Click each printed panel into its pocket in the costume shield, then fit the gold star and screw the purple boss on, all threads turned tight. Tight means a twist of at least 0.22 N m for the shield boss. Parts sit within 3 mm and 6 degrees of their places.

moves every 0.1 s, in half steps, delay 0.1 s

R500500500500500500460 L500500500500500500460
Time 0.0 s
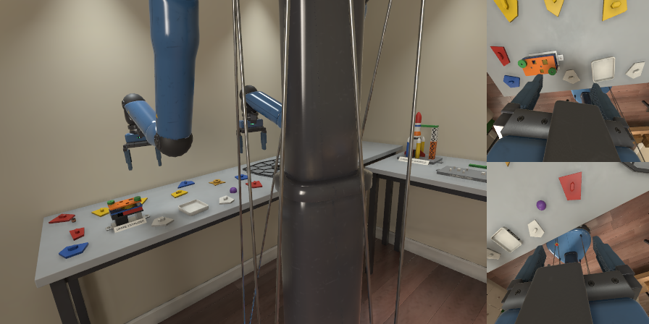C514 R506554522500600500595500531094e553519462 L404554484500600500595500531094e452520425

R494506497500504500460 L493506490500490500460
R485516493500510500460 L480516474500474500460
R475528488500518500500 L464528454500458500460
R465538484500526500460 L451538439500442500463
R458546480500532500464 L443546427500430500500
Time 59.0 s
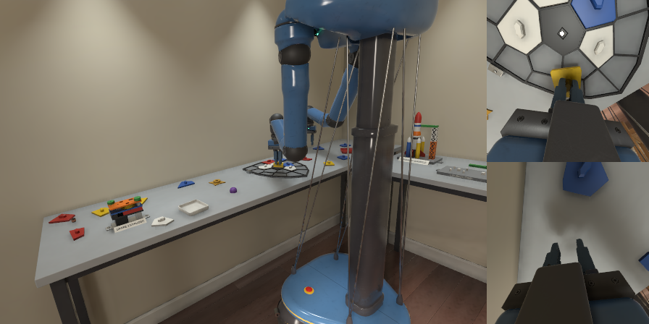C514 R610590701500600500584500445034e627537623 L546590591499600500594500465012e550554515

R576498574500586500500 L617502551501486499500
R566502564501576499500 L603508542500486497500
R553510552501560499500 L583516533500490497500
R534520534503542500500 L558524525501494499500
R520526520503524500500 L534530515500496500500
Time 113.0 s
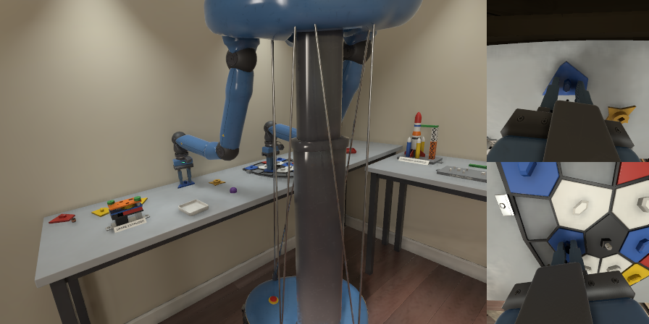C514 R530600598495600500572504569012e586548539 L416602568500600500591500541034e479550521

hold
hold
hold
R500500500499500501522 L500500500500500500466
hold
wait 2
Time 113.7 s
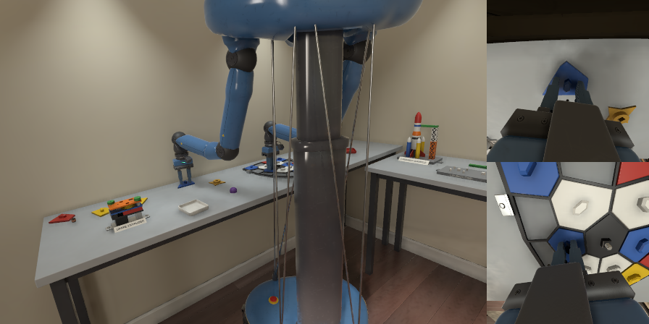C514 R529600598495600500572504569019e586548540 L416602568500600500591500541034e479550521

hold
R501500501500500500500
hold
hold
R500496500500500503500 L500494500
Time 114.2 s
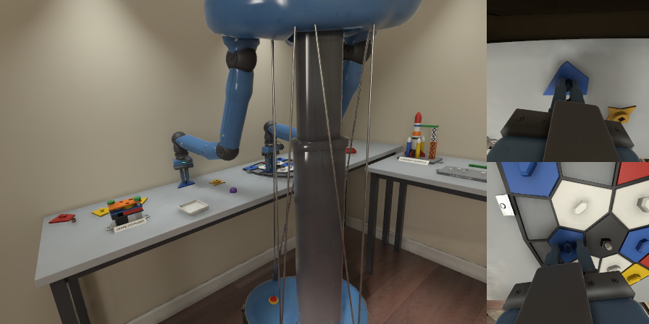C514 R529600598495600499572504569034e586548540 L416602568500600500591500541012e479550521

R500478500499500507500 L500478500
R506460500 L506462500500498500500
R520454503500502500500 L527454502500492500500
R534462506500506494500 L552456502500484500500
R551478509500510492500 L581470502499474499500
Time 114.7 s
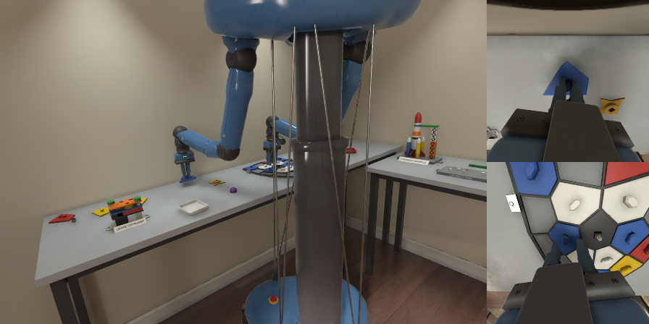C514 R533591599494600499573505568034e588549540 L421592569499600500588500547012e482551519

R563494513500512492500 L602482504499468499500
R572500514501514493500 L617492506500464500500
R576500515501514493500 L626498506501460499500
R576500515500516494500 L627500504500458497500
R573500515499516499500 L627502504500460497500
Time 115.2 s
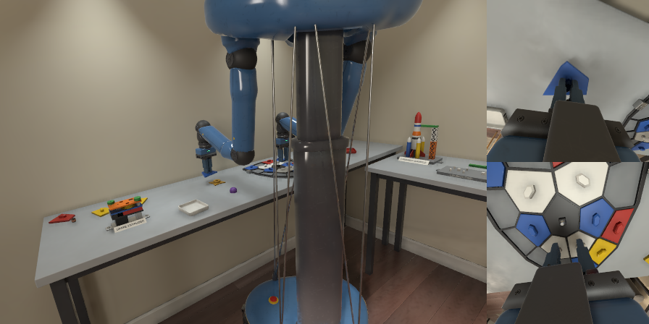C514 R553590603500600500582500557034e594550537 L453590570499600500567501574012e498554508

R573500515500514500500 L627502507501460499500
R576500515500514500500 L627500507501458499500
R576498515501516499500 L627500507500458497500
R576500515501516499500 L627502507500460497500
R575500516500514500500 L627502507501460499500
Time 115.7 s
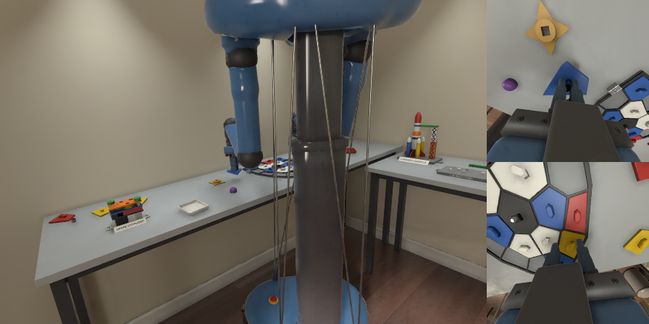C514 R574590608500600500589500545034e601552535 L488590572499600500534501594012e502554497

R575500516500516500500 L629500506501460499500
R573500515499516499500 L629500506500458497500
R575500514500514497500 L627502507500458497500
R576500515501514499500 L627502507500460497500
R575500516500516500500 L629500509500460497500
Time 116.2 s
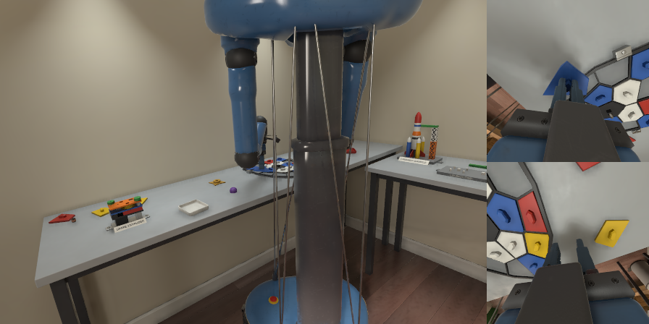C514 R595590612500600500595500531034e606552535 L523590574499600500495500600012e500554501

R575498516500516500500 L630500507499458499500
R573500515501514499500 L624502507499460499500
R562506512501512499500 L607508507500466497500
R548512509500510500500 L583516505500474497500
R530522507499506499500 L557526503501482499500
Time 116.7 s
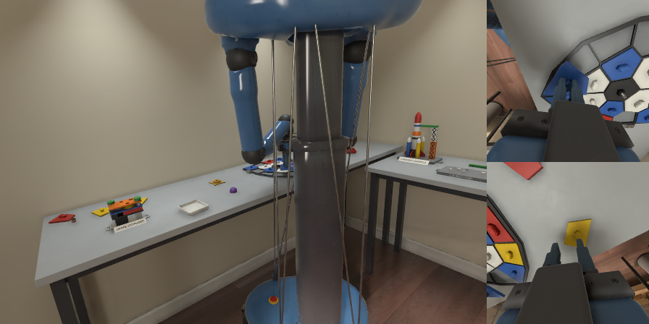C514 R613592616499600500598501519034e610552538 L553592575500600499463500593012e508554513

R516528504500504497500 L533530502501490499500
R507522501 L513524502
R501514499 L504514501
L500506500
R500502500
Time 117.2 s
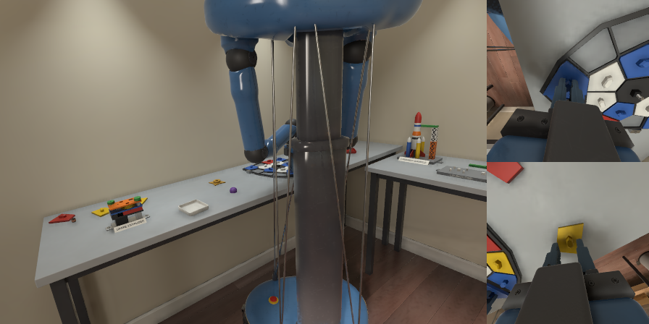C514 R615597616500600500599500517034e610552537 L558597576500600500459500591012e509553514

L500500500
hold
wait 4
R503502500 L499504499
R504504501 L499510499
R504504501 L499514499
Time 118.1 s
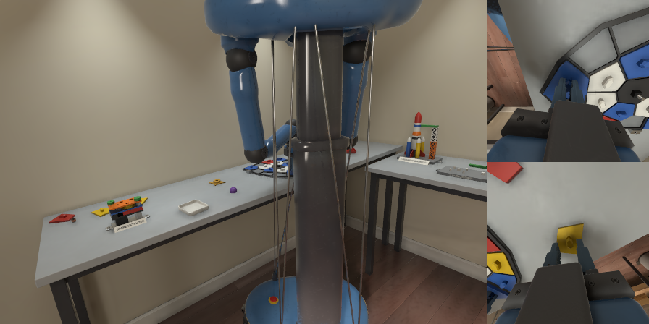C514 R616597616500600500598499517034e610552538 L557598576500600500459500591012e509554514

L500514500
R500502500 L500516500
R500504500 L499520499
R500504500 L499528499
R500504500 L499532499
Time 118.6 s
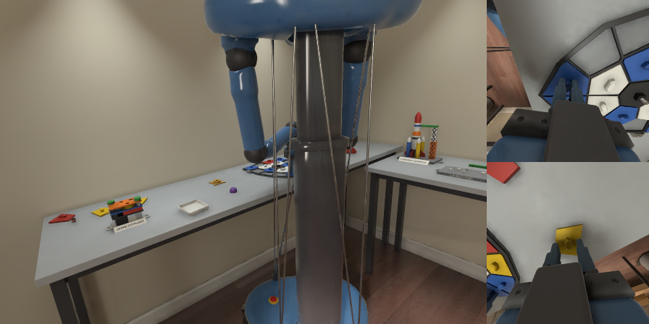C514 R616598616501600500598499517034e610551537 L558600576500600501459500591012e509553514

R500506503499502501500 L497532500
R501508504 L497530500
R501510504500500500500 L497516500
R500514506 L497504500
R500514503 L499498499
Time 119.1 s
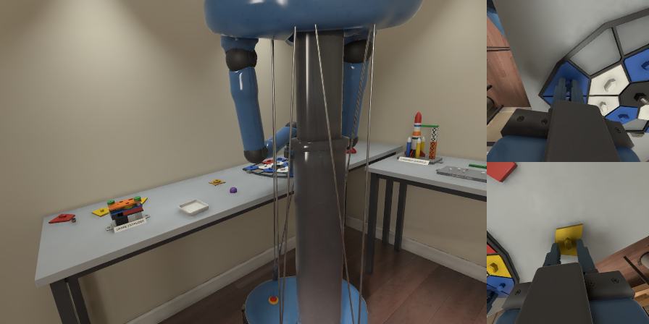C514 R616600616500600500599500517034e610552537 L558600576500600500459500591012e509554513

R500508500 L499496499
hold
hold
hold
hold
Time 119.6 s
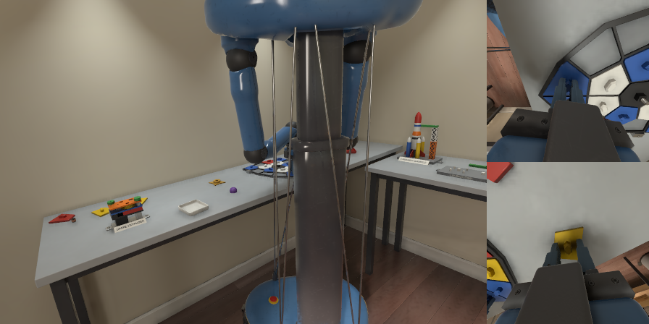C514 R616602617500600500599500517034e610552537 L558600576500600500459500591012e508554513

L500500500500500500500
hold
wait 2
R500500500500500500466 L499500499500500500522
hold
hold
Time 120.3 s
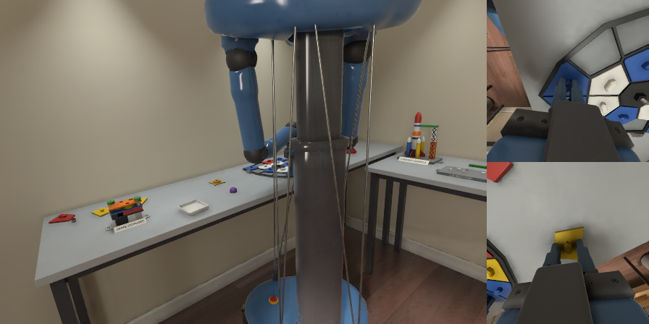C514 R616602617500600500599500517027e610552537 L558600576500600500459500591017e508554513

hold
hold
hold
R500492500 L501492501
R500474500 L500472500499500501500
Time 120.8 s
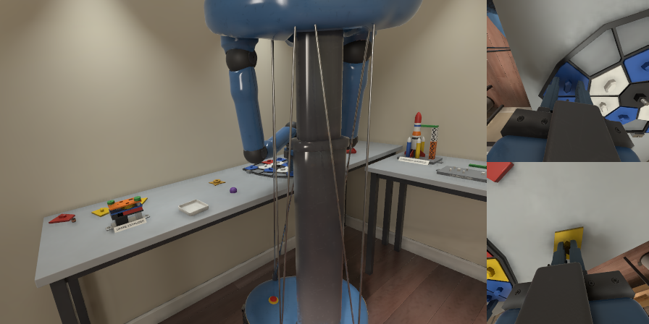C514 R616601616500600500599500517012e610552537 L558600576500600500459500591034e508554513

R499460501500502500500 L490456498
R497454500500508500500 L466454494
R493458499500516500500 L438464488500502500500
R487472498499522501500 L413482482
R486484500499526501500 L393496479500504500500
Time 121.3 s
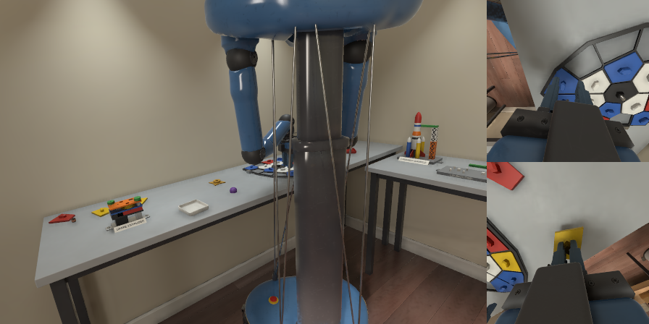C514 R615591617500600500600500506012e610551539 L545590573500600500459500591034e504554508

R486494500500530500500 L380500477
R486498500500534500500 L374502477500504500500
R486500500500534500500 L370502476
R486500500500532500500 L370500476500504503500
R486500500500532500500 L370500476
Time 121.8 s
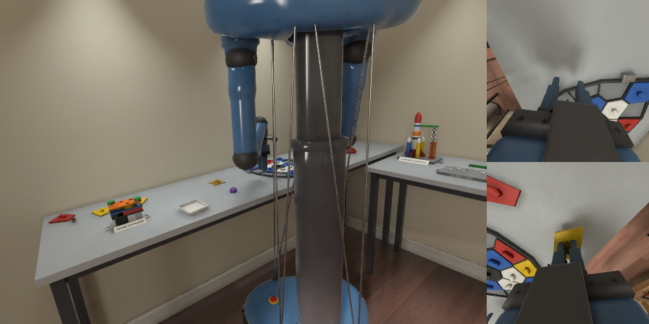C514 R610590617500600500596500472012e609551539 L507590566501600500463501593034e499553491

R486500500500534500500 L370500476500504503500
R486500500500534500500 L370500476500504503500
R486500500500532500500 L372502474500504503500
R486500500500532500500 L370502473
R486500500500534500500 L370500473500504503500
